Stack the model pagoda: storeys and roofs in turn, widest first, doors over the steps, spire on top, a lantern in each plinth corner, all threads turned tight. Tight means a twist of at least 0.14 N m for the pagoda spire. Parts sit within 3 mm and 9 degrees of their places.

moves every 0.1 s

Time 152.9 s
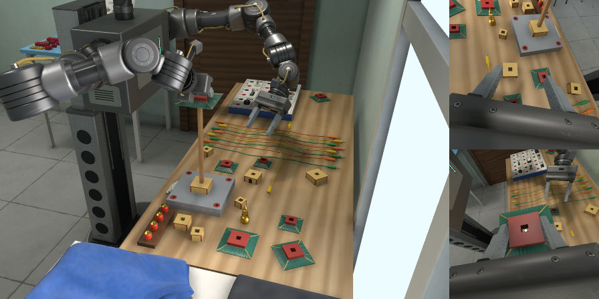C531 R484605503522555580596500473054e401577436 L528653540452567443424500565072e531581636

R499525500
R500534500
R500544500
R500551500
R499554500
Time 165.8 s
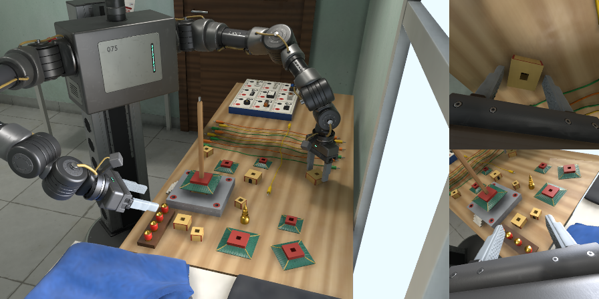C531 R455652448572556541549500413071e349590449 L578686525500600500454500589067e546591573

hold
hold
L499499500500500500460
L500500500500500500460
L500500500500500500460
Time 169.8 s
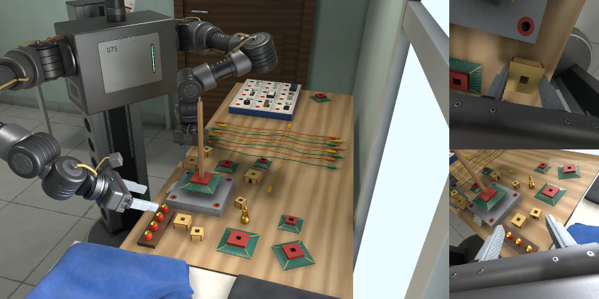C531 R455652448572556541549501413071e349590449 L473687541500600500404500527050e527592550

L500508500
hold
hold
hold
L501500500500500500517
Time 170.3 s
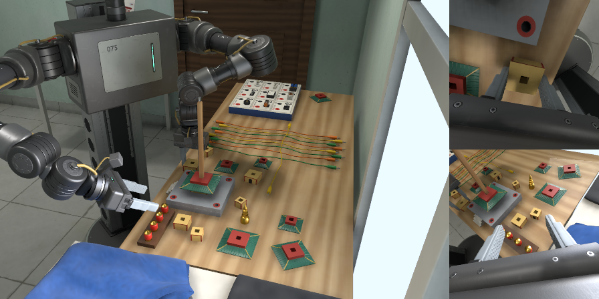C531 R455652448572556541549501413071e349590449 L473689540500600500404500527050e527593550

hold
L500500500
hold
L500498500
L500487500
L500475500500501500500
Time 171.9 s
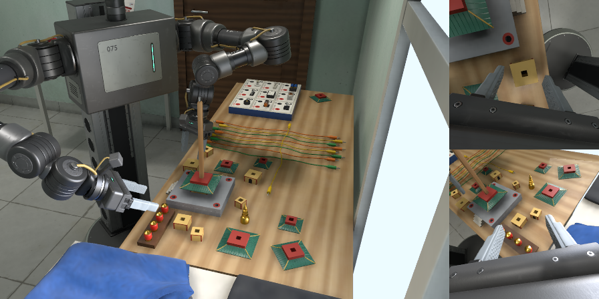C531 R455652448572556541549500413071e349590449 L473676539485597483425500566067e541589565

L499499499494517507500e519513527
L499499499494517507500
L499499499494517508500
L499500500495517508500
L499500501495517508500
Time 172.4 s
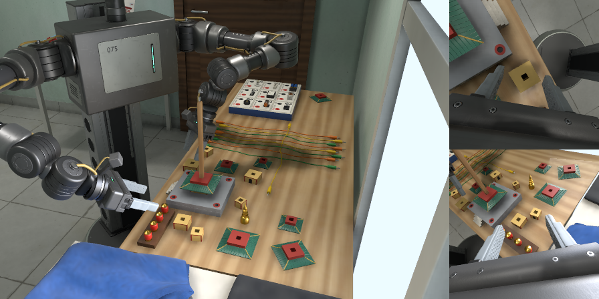C531 R455652448572556541549500413071e349590449 L473676538466592480450500587067e550597579

L498500501496517508500
L498499501496517509500
L499499500497517509500
L499500501497517509500
L499500502498517509500
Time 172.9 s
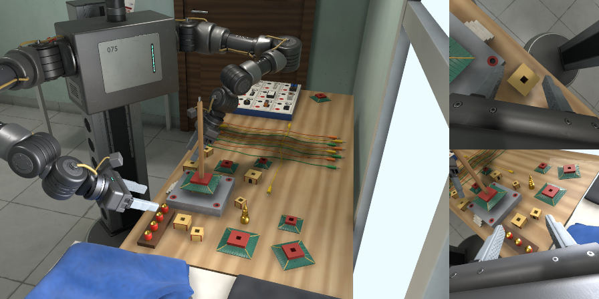C531 R455652448572556541549500413071e349590449 L472676539447584488478500598067e554603587

L499500502499517509500e500504501
L499499502499517509500
L499499502500517509500
L499500503500517509500
L500500503501516509500
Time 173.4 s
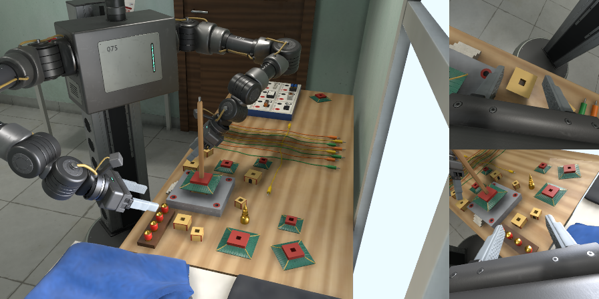C531 R455652448572556541549501413071e349590449 L472675540433574505508500600067e553605586

L500500503501515508500
L500500502501513507500
L500499502501509505500
L500499501501505502500
hold
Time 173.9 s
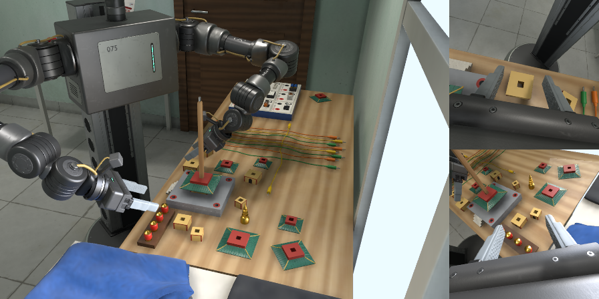C531 R455652448572556541549500413071e349590449 L472675541428567520527500596067e550605580

hold
L500513501
L500525501
L500530501
L500524500
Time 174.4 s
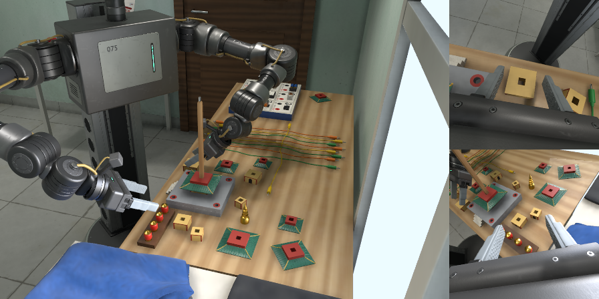C531 R455652448572556541549500413071e349590449 L472683541429567520527500596067e549609579

L500515500
hold
hold
L500500500500500500460
L500500500500500500460
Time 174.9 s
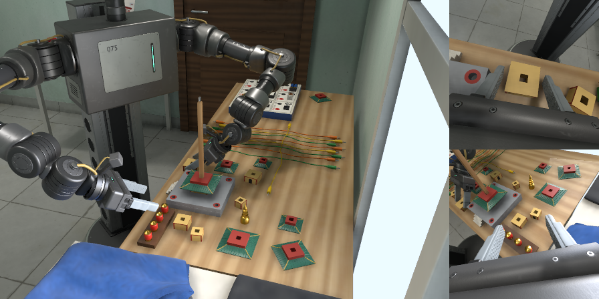C531 R455652448572556541549500413071e349590449 L472687541429567520527500596066e548612578

L500500500500500500460
L500500501500500500460
L500500501500500500490
L500500500500500500490
L500500500500500500490
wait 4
L500486500
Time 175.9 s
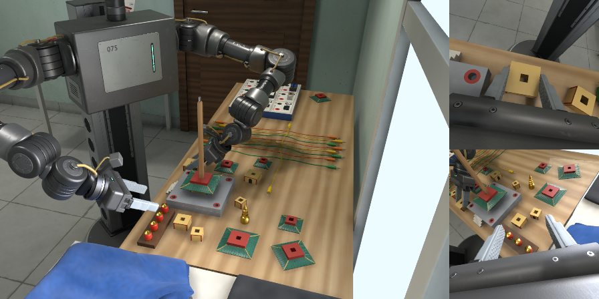C531 R455652448572556541549500413071e349590449 L472687541429567520527500596050e548612578

L500472500
L500462499500499500500
L499461498500496500500e508477508
L500459493500491501500
L500459490500486501500
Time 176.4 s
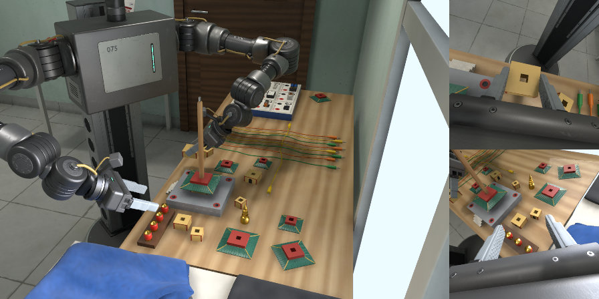C531 R455652448572556541549500413071e349590449 L472670540428567516522500598050e552602583

L500459488500482501500
L501459487500481501500
L501459486500480502500
L501459485500480501500
L501459485500480501500
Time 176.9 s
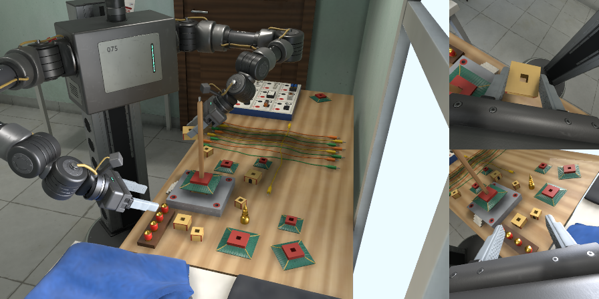C531 R455652448572556541549500413071e349590449 L472649533426566491488500599050e556596594

L502459486500481501500
L502459487499481501500e503480515
L502459487499481501500
L502459486500480501500
L502459486500480501500
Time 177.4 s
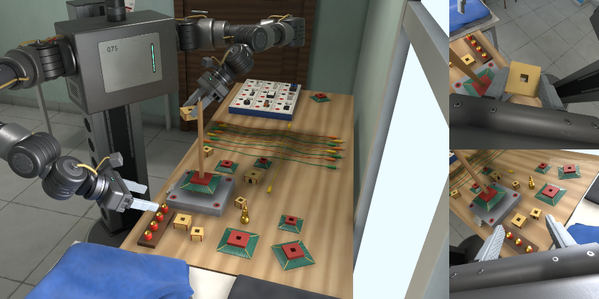C531 R455652448572556541549500413071e349590449 L473628526432565466456500590050e558586601

L503460486500480501500
L503461486499480501500
L504462485499481501500
L505463485500481500500e491467497
L506465483500480500500e489464495
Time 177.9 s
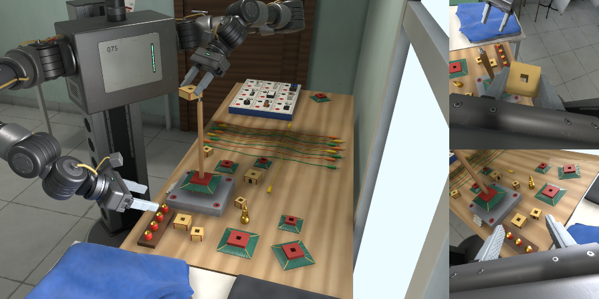C531 R455652448572556541549500413071e349590449 L475608519447564445428500569050e555573601

L506469483500480500500
L507472481500480500500
L508477479500480499500
L511486475501481499500
L512495473502482499500
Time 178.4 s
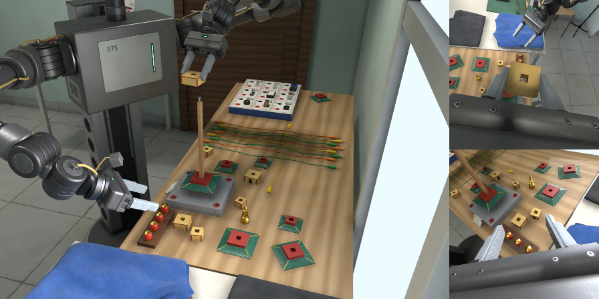C531 R455652448572556541549500413071e349590449 L479596508469565430409500540050e548557595

L512505475502487499500
L510511480502492499500
L507510489501496500500
L502504497
hold
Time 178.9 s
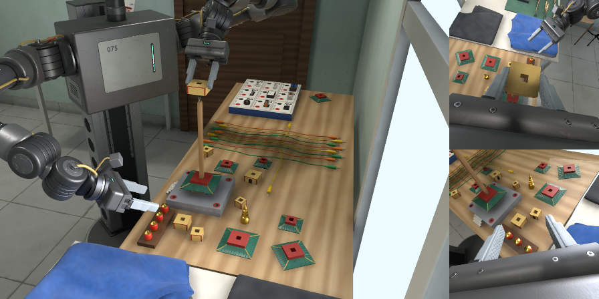C531 R455652448572556541549501413071e349590449 L483599500479567429404500528050e544556588

hold
hold
hold
L501507500
L501513500
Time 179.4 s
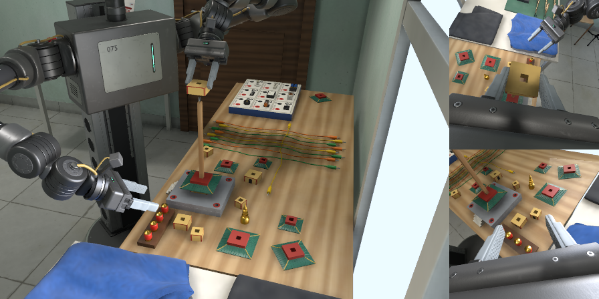C531 R455652448572556541549500413071e349590449 L483599500479567428404500528050e545557588

L500517500
L500517500
L500520500e502509497
L500522500
L500531501
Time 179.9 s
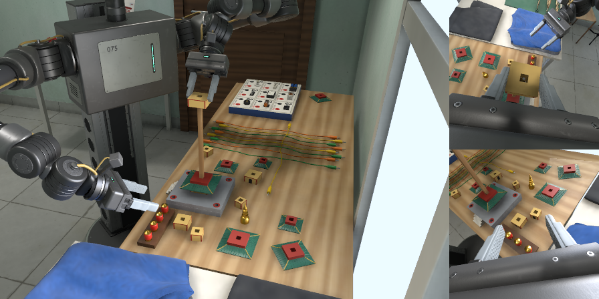C531 R455652448572556541549500413071e349590449 L483609500479567428404500528050e546562586

L500540501
L500548500
L500551500
L500552501
L500552501500499500500e504539493
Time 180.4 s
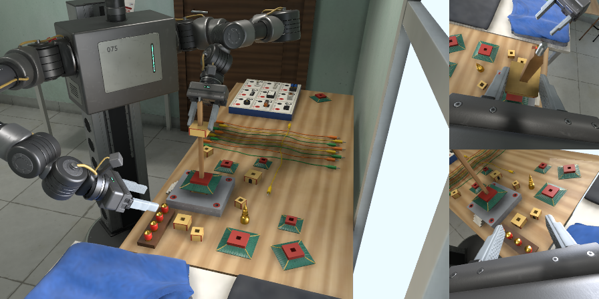C531 R455652448572556541549500413071e349590449 L483633500479567429404500528050e550580582

L500551500
L500551500
L500551501
L500549501
L500540501
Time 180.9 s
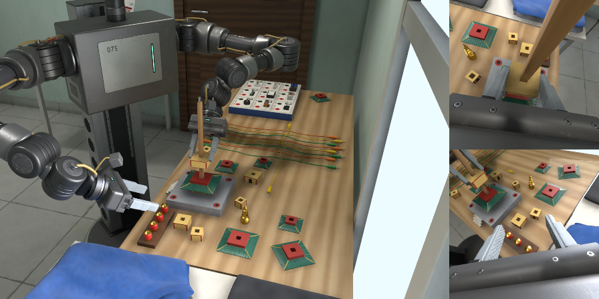C531 R455652448572556541549500413071e349590449 L483659500480567428404500527050e551603582

L500530500
L500521500
L500514500
L500507501
hold
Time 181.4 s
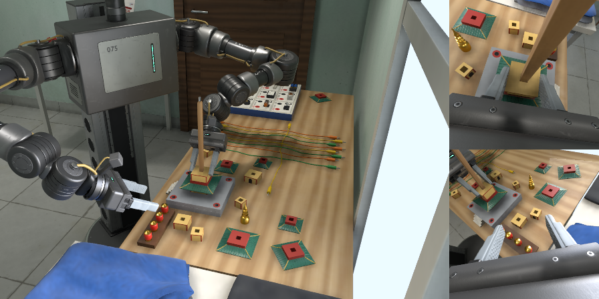C531 R455652448572556541549500413071e349590449 L483669500480567428404500527050e551614584

hold
L500501500501500500517
hold
hold
hold
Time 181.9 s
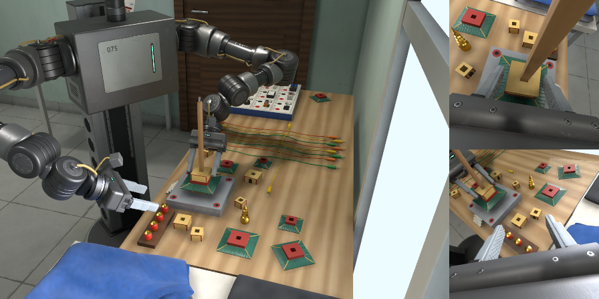C531 R455652448572556541549501413071e349590449 L483669500480567429404500527067e551614584

R502500500500501500495 L500497502
R512504501500505501500 L502489510
R525509501499510502500 L506480519500501500500e510479514
R537514502499515502500 L514474529500503500500e515474529
R544516501498518502500 L522473535500505500500e519476545
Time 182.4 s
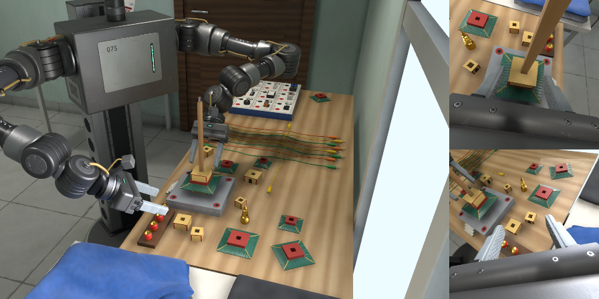C531 R464656448575558532538501408071e354592448 L486662506479567429404500528067e554607590

R547518501498520503500 L532480535500510500500e518486562
R548517501499520503500 L540487532500514500500e515492571
R547518501499520503500 L545493531500516500500e509495570
R547519501499520503500 L545493531500516500500e504493562
R547518501499521503500 L543493530500516500500e500492553
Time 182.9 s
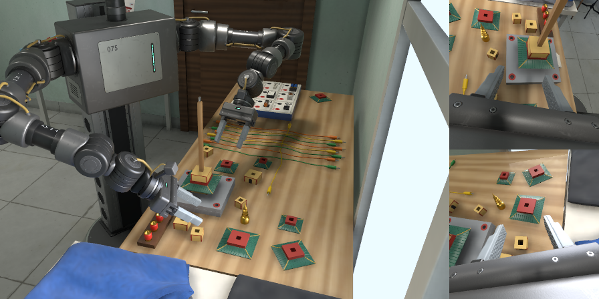C531 R487665448578562505506500400066e375598448 L505655523464567435413500549067e561602622

R546518501500521503500 L540493528500515500500e499491539
R545517501500520503500 L532495523500512501500e499491527
R542518501500519503500 L523497516500508501500e498495517
R535513500500515503500 L512498508500505500500
R523510500500511502500 L504500503
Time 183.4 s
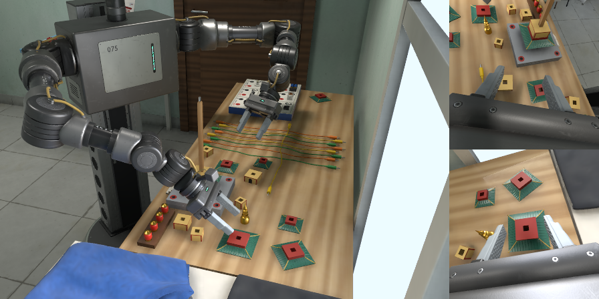C531 R509674449572566481474501403066e400603456 L520653533452566443423500564067e560599635

R512504499
R504501500500503500500
hold
hold
hold
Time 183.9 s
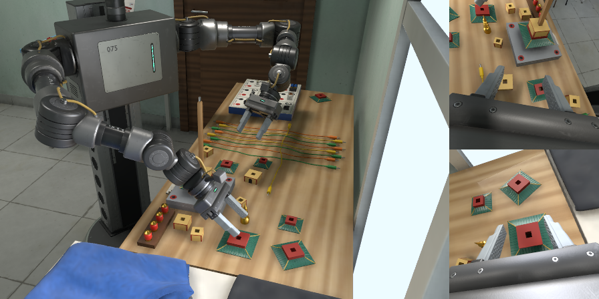C531 R512675449571567477468500405066e405604458 L520653533452567443424500565067e560599635

R499513500
R499525500500499500500
R500530500
R500523499
R499514500
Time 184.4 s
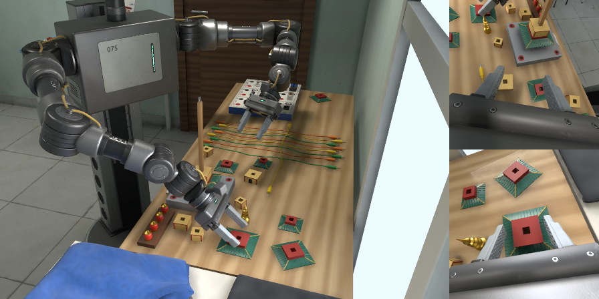C531 R512684449571567477469501405066e406611459 L520653533452567443424500565067e560599635

R499505500
hold
R500500499500500500460
R500500500500500500460
R500500500500500500460
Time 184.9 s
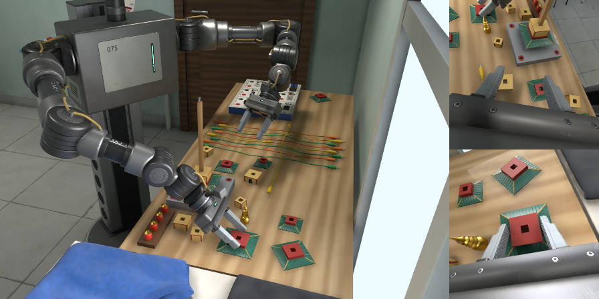C531 R512686449571567477469500405049e406612459 L520653533452567443424500565067e560599635

R500499500500500500460
R500499500500500500490
R500499500500500500490
R500500500500500500490
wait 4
R499486500
